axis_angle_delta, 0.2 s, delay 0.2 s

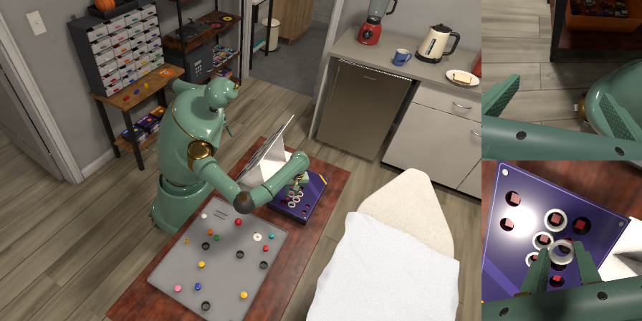R 599 -285 818, -1 0 -100, -99 -16 1, 33. L 209 352 558, 49 -41 -77, -65 -76 0, 110. Base. Camera 403 -1207 1930, -4 71 -71, 100 8 3

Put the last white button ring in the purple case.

right position: 4.7 6.4 -1.2; rotation: 0.37 -0.92 0.13 0.5; gripper: 0.0
base: 0.0 0.0 0.0
